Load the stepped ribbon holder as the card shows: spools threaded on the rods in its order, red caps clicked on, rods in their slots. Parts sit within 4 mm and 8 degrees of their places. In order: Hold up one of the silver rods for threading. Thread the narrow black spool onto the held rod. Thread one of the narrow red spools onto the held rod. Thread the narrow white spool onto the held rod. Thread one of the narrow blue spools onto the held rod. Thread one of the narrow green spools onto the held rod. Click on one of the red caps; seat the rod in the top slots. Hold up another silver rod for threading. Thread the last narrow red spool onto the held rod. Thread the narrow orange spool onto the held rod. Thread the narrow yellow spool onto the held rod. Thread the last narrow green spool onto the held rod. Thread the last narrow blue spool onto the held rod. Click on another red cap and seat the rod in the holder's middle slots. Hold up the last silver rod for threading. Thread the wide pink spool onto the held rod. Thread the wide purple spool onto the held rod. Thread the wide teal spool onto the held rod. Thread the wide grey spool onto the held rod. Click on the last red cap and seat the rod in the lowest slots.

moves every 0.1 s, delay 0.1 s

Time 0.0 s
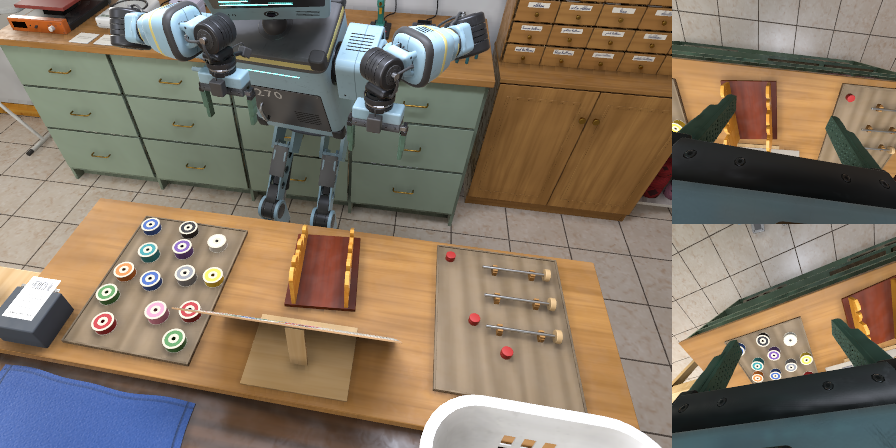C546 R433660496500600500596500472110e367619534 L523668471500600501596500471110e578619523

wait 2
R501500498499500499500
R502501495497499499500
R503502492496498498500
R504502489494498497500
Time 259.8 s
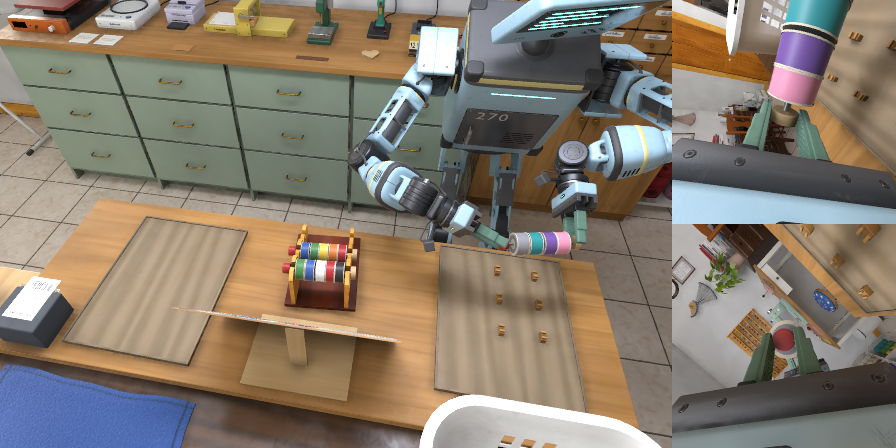C546 R595689416588529462498582557025e522701505 L634690415488540409496591541030e714646464

hold
L500500500500500500500
hold
hold
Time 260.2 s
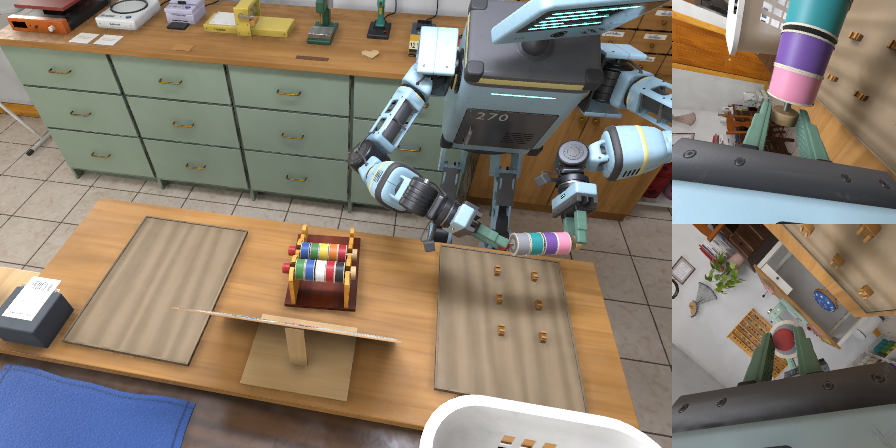C546 R595689416588529462498582557025e522701505 L634690415488540409496591541030e714646464

R500500500500500500519
hold
L500499500
hold
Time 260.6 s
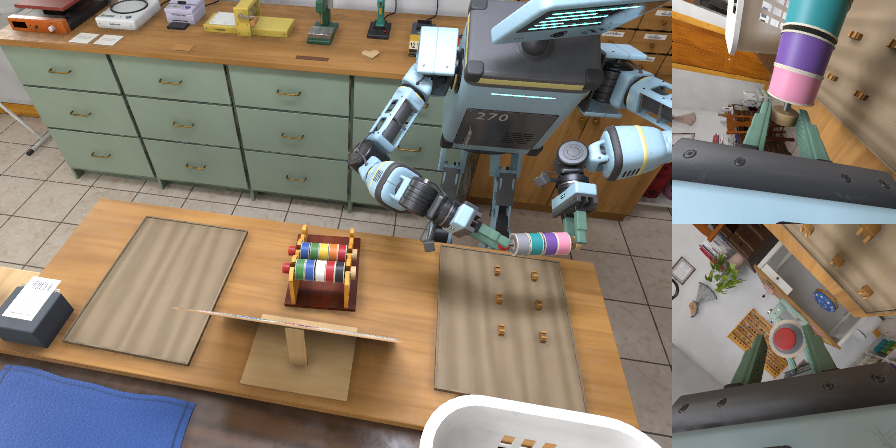C546 R595689416588529462498582557044e522701505 L634690415489541409496591541030e714646464

hold
hold
R500500501500500500460
R500500501500500500460 L500500500500500501500
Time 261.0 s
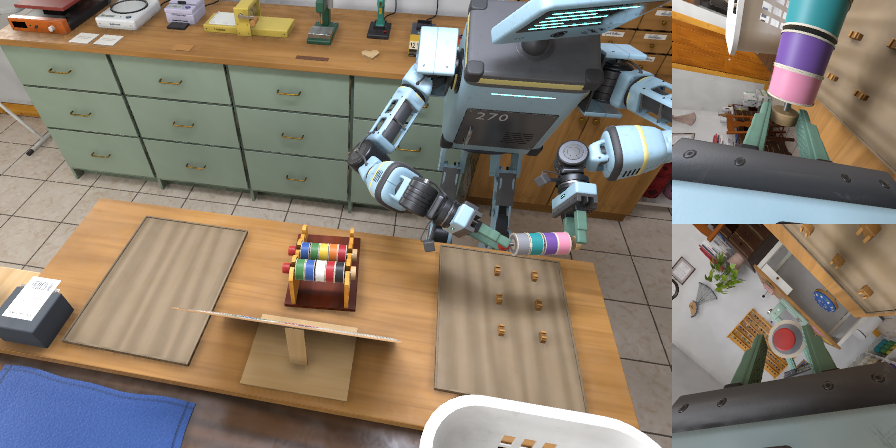C546 R595689416588529462498582557044e522701505 L634690415489541409496591541030e714646464

R500500500500500500460
hold
hold
hold
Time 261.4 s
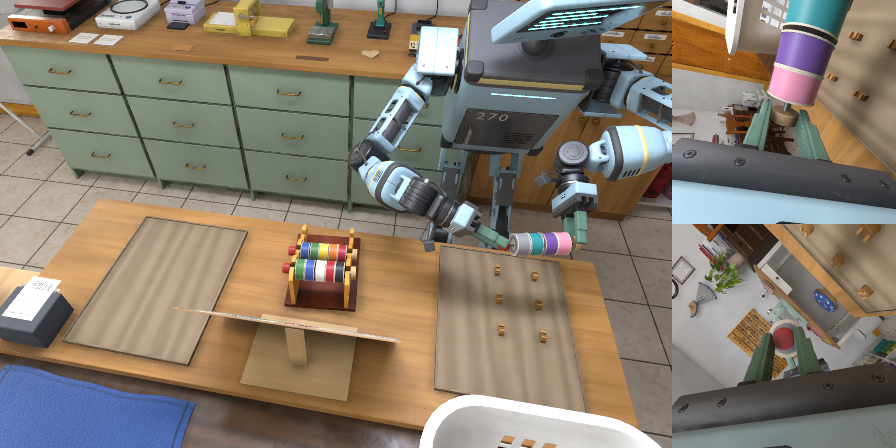C546 R595689416588529462498582557025e522701505 L634690415488541409496591541030e714646464

hold
hold
L500499500500500501509
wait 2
L501500500
L502500500500500500509
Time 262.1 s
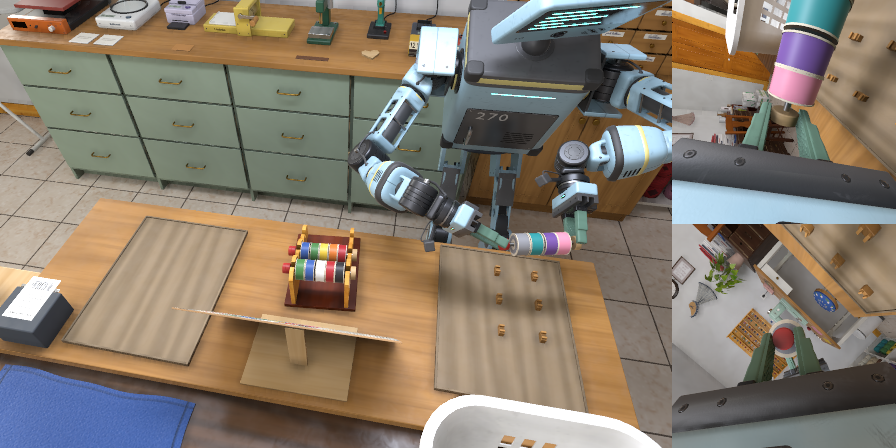C546 R595689416588529462498582557025e522701505 L634690415488541409495591541031e715646464

hold
L503500501
L503500501
L503500500
